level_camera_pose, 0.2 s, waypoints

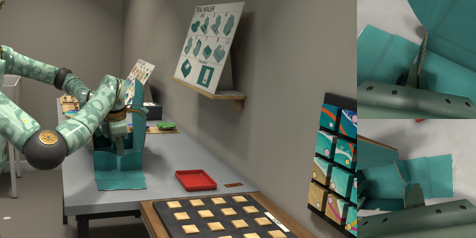R -156 381 1138, 11 96 27, 30 22 -93, 0. L -207 450 1402, 46 86 22, 44 0 -90, 2. Base. Camera 468, 1 23 97, 100 -7 0
R461595535511596527530522407000 L448613601546586522544500410002 B500500500

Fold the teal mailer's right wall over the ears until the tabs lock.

R465601523506599514528512405000 L448615601548585523544500410000
